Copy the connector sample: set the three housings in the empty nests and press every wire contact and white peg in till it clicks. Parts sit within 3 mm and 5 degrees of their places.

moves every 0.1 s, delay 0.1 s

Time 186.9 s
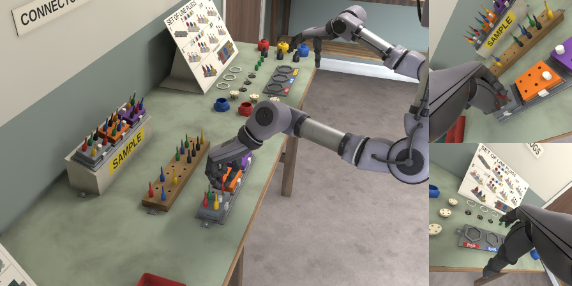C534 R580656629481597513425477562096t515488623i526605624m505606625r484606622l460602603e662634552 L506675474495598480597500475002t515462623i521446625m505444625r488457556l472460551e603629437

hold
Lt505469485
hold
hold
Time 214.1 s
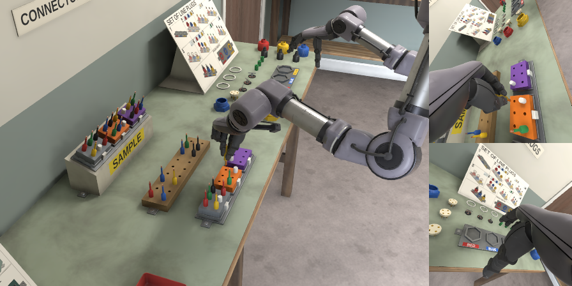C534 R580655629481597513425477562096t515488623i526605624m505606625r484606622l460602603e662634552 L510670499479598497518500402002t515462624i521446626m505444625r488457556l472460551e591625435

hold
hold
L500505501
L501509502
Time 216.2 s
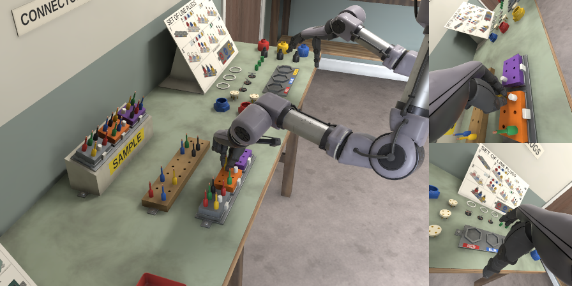C534 R579655629481597513425477562096t515488623i526605624m505606625r484606622l460602603e662633552 L510679499477597498518502402001t514461624i521448625m505444625r488457556l472460551e594627438

hold
L503508499
L499500502
L498497502
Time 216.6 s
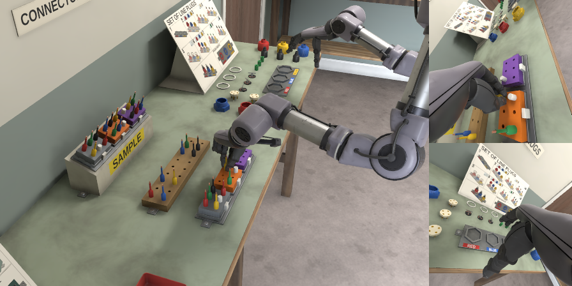C534 R579656629481597513425477562096t515488623i526605624m505606625r484606622l460602603e662634552 L510679499478597497518501402001t513461623i521448625m505443625r488457556l472459551e594627438

L498496502
hold
L499497501t505474488i499513494m500515492
Lt504477490i499512495m500514493r500499500
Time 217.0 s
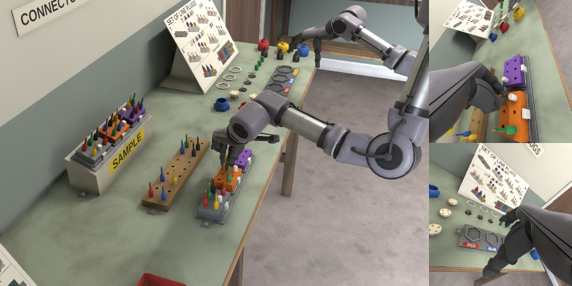C534 R580655629481597513425477562096t515488623i526605624m505606625r484606622l460602603e662634552 L509678499479598496518500402001t513461623i521448625m505442626r488457556l472459551e593627439

hold
L500500500
hold
L500501500t502488496i500506498m500507497
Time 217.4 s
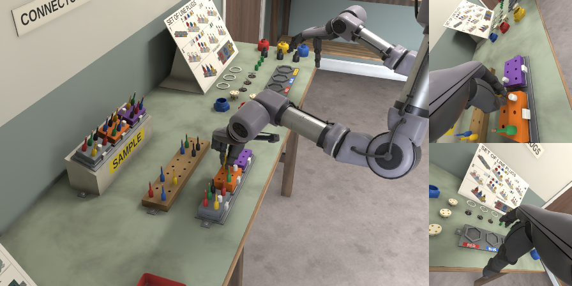C534 R580655629481597513425477562096t515488623i526605624m505606625r484606622l460602603e662634552 L510678499479598496518500402001t514461624i521447625m505442626r488457556l472459551e593627439

L500503500t500499500i500499500m500501500
L500503501t500501500m500499500
L500502501
Lt500499499i500499500m500499500
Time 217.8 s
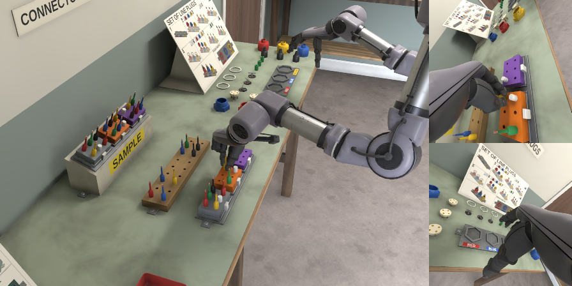C534 R580656629481597513425477562096t515488623i526605624m505606625r484606622l460602603e662634552 L510679499479598496518500402005t513464624i521446625m505442626r488457556l472459551e593627439

Lt500499499m500499500
Lt500503499i501494500m500495500
Lt501505500i501490500r500502504l500501504
Lt502505500r500503506
Lt502503501i500496500m500500499r500503506l500501504
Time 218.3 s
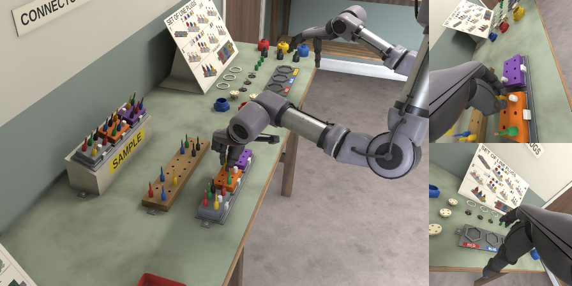C534 R580656629481597513425477562096t515488623i526605624m505606625r484606622l460602603e662634552 L510679499479598496518500402013t513467624i521441625m505437626r488457556l472460551e593628440

L500494499t501500501r500501506l500501504
L500484500l500501504
L500473500i500501500r500500503l500501504
L500465500r500500502l500501503
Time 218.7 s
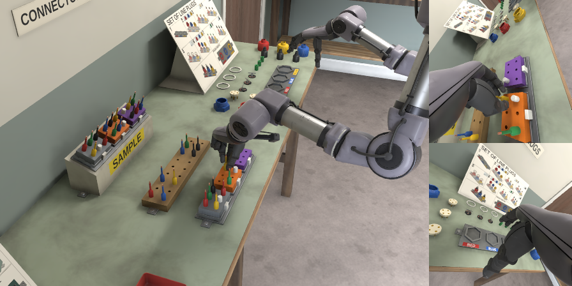C534 R580656629481597513425477562096t515488623i526605624m505606625r484606622l460602603e662634552 L510676499479598496518500402017t515470625i522437625m505437625r489460564l473461557e592627438

L492468496500499500500
L477477489499497499500
L461492481499495499500
L449502474499492499500
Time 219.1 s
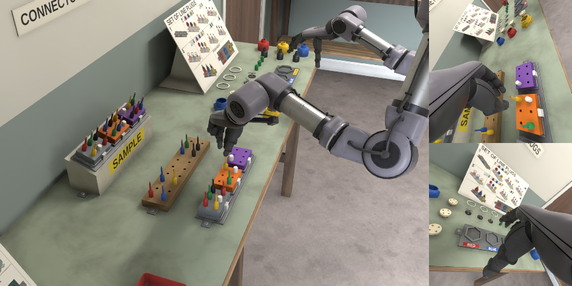C534 R580656629481597513425477562096t515488623i526605624m505606625r484606622l460602603e662634552 L506664498480598496520500402017t515469625i522438625m505437625r489460566l473462560e587623433

L445510467500491500500
L445512463500490501500
L448513460500489501500
L454513460501489501500
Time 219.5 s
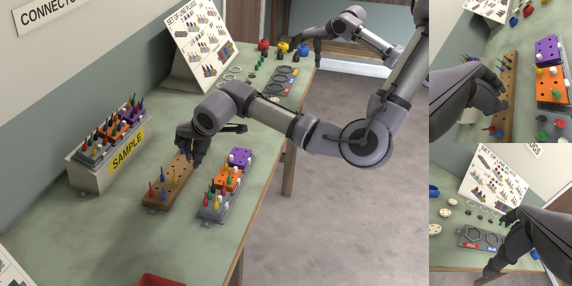C534 R580656629481597513425477562096t515488623i526605624m505606625r484606622l460602603e662634552 L485667485481598493532499405017t515469625i522438625m505437625r489460566l473462560e573617433

L464516466501490501500
L478520477500493502500
L490524489
L498525497499499501500
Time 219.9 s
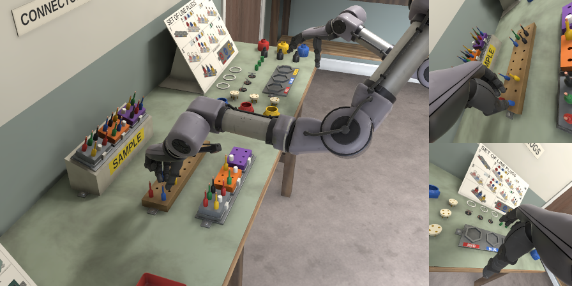C534 R580656629481597513425477562096t515488623i526605624m505606625r484606622l460602603e662634552 L470673471482598492544501410017t515469625i522438625m505437625r489460566l473462560e565613437

L500519500
L500510500
hold
hold
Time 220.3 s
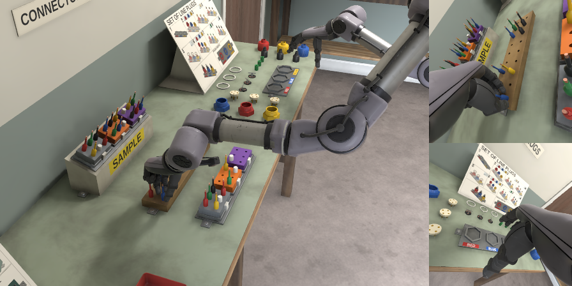C534 R580656629481597513425477562096t515488623i526605624m505606625r484606622l460602603e662634552 L469680470481598491545500411017t515469625i522438625m505437625r489460566l473462560e564614441

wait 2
Lt500497500i500502500m500501501
Lt500494500i500505500m500504501
hold
Lt500494500i500505500m500506500
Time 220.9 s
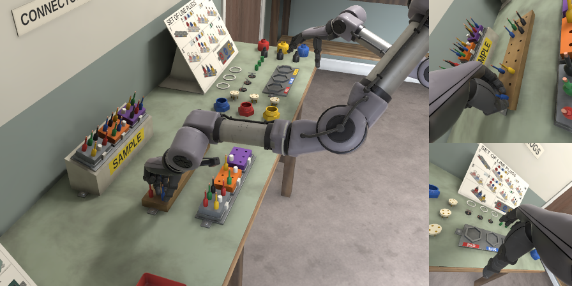C534 R580656629481597513425477562096t515488623i526605624m505606625r484606622l460602603e662634552 L469680470481598491545500411011t515465625i522440625m505439626r489460566l473462560e565614441

Lt500494500i499505500m500506500
Lt500499499i500500499m500506499
Lt501491496i500504498m500504497l500500499
Lt503477490i499510496m500509494r500500497l500500497
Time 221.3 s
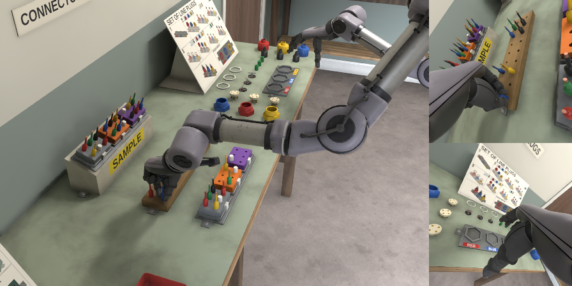C534 R580656629481597513425477562096t515488623i526605624m505606625r484606622l460602603e662634552 L469680470481598491545500411006t515464626i521443626m505443627r489460566l473462560e565614441

Lt504466484i499516494m500513492
Lt503474489i499513495m500512494r500500497
L500498500i499514494r500500497l500500498
L500492500t503475489m500513493r500500497l500500498
